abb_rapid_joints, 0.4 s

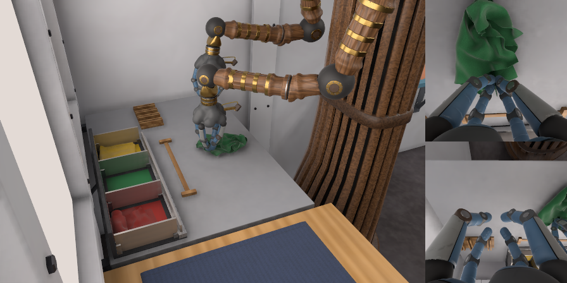R joints -16 -24 27 123 13 -91 -52, 401 -358 117, 17 1 -98, 69 71 13, 35, tips 0 -27 179, 27 0 178, 0 27 178, -27 0 178. L joints -38 9 -3 82 1 -91 -9, 480 -101 31, 0 0 -100, -64 77 0, 2, tips 0 9 182, 13 -2 182, 2 -13 180, -12 0 182. Torso joints 604. Base. Camera 867 998 794, -29 -79 -54, -94 35 -2
T_ROB_R: MoveAbsJ [-16.2,-24.2,27.3,122.9,12.7,-90.9,-52.2], vmax, fine, tool0;
T_ROB_R: g_MoveTo 34.9;
T_ROB_R: Set_thumb [0.0,-27.4,178.6];
T_ROB_R: Set_index [27.5,0.4,178.2];
T_ROB_R: Set_middle [0.3,27.0,178.4];
T_ROB_R: Set_ring [-27.2,-0.1,178.5];
T_ROB_L: MoveAbsJ [-38.3,9.0,-2.6,82.3,0.5,-91.2,-9.2], vmax, fine, tool0;
T_ROB_L: g_MoveTo 2.0;
T_ROB_L: Set_thumb [0.0,8.8,182.4];
T_ROB_L: Set_index [12.9,-2.4,181.5];
T_ROB_L: Set_middle [1.8,-12.8,180.4];
T_ROB_L: Set_ring [-12.5,0.0,181.7];
Set_torso [604.2];
Set_base [0.0,0.0,0.0];

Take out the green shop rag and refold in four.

T_ROB_R: g_MoveTo 35.2;
T_ROB_R: Set_thumb [0.0,-27.3,178.6];
T_ROB_R: Set_index [27.8,0.4,178.4];
T_ROB_R: Set_middle [0.3,27.4,178.6];
T_ROB_R: Set_ring [-27.3,-0.1,178.3];
T_ROB_L: MoveAbsJ [-38.3,8.9,-2.7,83.9,0.5,-92.7,-9.1], vmax, fine, tool0;
T_ROB_L: g_MoveTo 0.0;
T_ROB_L: Set_thumb [0.0,-10.2,171.5];
T_ROB_L: Set_index [-11.4,-0.5,166.5];
T_ROB_L: Set_middle [-0.2,10.6,166.6];
T_ROB_L: Set_ring [11.6,0.0,166.7];
Set_base [0.0,-0.2,0.0];
